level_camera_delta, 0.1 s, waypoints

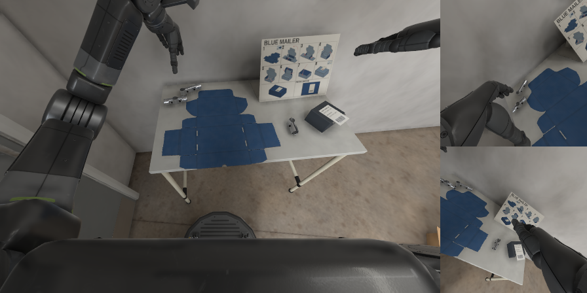R 341 194 286, 0 100 0, 0 0 100, 30, tips 59 102 76, 27 140 101, 4 153 102, -18 144 98, -40 123 86. L -143 258 511, 0 100 0, 0 0 -100, 96, tips 15 12 123, 21 -106 124, 4 -106 125, -13 -107 122, -28 -104 102. Base. Head 0 55. Camera 588, 0 84 54, 100 0 0

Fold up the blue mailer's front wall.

R500500500500500500499t497502499i500503496m500501499r500501499l500500500 L501500499500500500491t548461497i502480490m500484497r499493498l499498499 B500500500 E499499
